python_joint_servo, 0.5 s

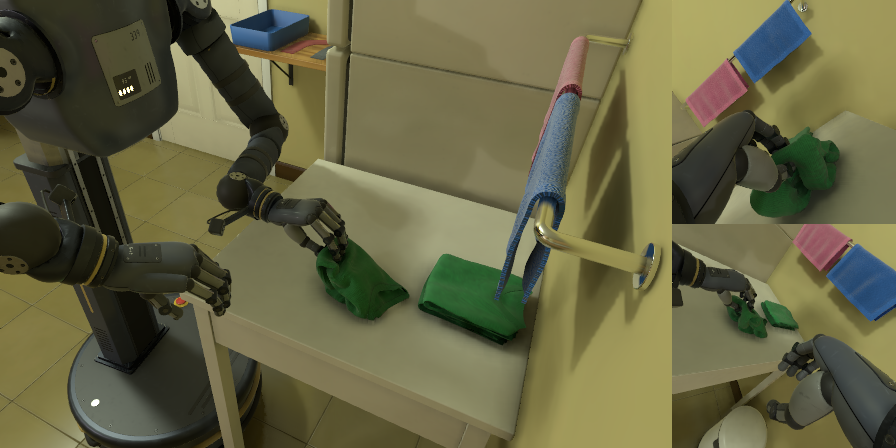R joints 13 104 -37 131 98 -11 -15, 411 -292 951, 20 17 -96, 75 61 26, 41, tips 15 19 124, 21 75 125, 4 75 125, -12 76 121, -27 77 109. L joints 28 15 -74 105 -50 -71 80, 517 -44 868, 73 -8 -68, -67 7 -73, 5, tips 15 -39 123, 21 -58 125, 4 -59 125, -13 -53 122, -27 -55 109. Torso joints 684. Base. Camera 717 -635 1422, -25 75 -61, 94 34 4
right.servo_j([0.219, 1.820, -0.649, 2.293, 1.711, -0.187, -0.259])
right.gripper.move(0.041)
right.move_thumb(0.015, 0.019, 0.124)
right.move_index(0.021, 0.075, 0.125)
right.move_middle(0.004, 0.075, 0.125)
right.move_ring(-0.012, 0.076, 0.121)
right.move_little(-0.027, 0.077, 0.109)
left.servo_j([0.484, 0.270, -1.297, 1.841, -0.877, -1.245, 1.401])
left.gripper.move(0.005)
left.move_thumb(0.015, -0.039, 0.123)
left.move_index(0.021, -0.058, 0.125)
left.move_middle(0.004, -0.059, 0.125)
left.move_ring(-0.013, -0.053, 0.122)
left.move_little(-0.027, -0.055, 0.109)
torso.move(0.684)
base.move(0.000, 0.000, 0.000)

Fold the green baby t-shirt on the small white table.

right.move_index(0.021, 0.074, 0.125)
right.move_ring(-0.012, 0.076, 0.122)
left.servo_j([0.402, 0.298, -1.329, 1.888, -0.929, -1.277, 1.407])
left.gripper.move(0.000)
left.move_thumb(0.017, -0.054, 0.117)
left.move_index(0.021, -0.048, 0.122)
left.move_middle(0.004, -0.053, 0.123)
left.move_ring(-0.012, -0.053, 0.122)
